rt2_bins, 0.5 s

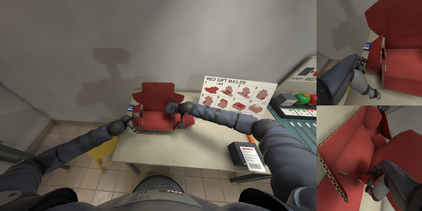R 579 -94 818, 45 -19 -87, 28 96 -7, 0, tips 16 36 105, 20 50 106, 6 46 60, -10 43 56, -22 42 51. L 469 164 832, 11 -32 -94, -88 -47 6, 72, tips 15 12 123, 15 -106 124, 6 -44 74, -10 -40 65, -21 -39 59. Base. Head 0 50. Camera 121 1 1442, 64 0 -76, 0 -100 0

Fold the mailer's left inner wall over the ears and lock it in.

0 128 128 128 128 128 128 255 128 128 128 128 128 128 128 128 128 128 128 128 128 128 128 142 112 136 152 127 150 64 128 128 128 128 128 128 128 128 128 128 128 128 128 128 128 128 128 128 128 128
